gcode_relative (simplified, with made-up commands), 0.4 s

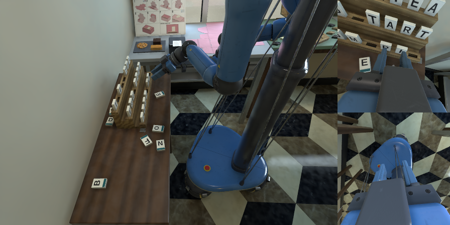R 186 -205 804, 7 1 -100, -48 -87 -4, 44. L 454 83 924, 71 39 -58, 49 -87 1, 37. Base. Camera 26 763 1489, 32 -60 -73, -91 -42 -5

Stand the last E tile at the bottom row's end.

T2 G91 G1 X-52.2 Y43.0 Z-12.1 A-14.8 B32.0 C11.8 S45.6
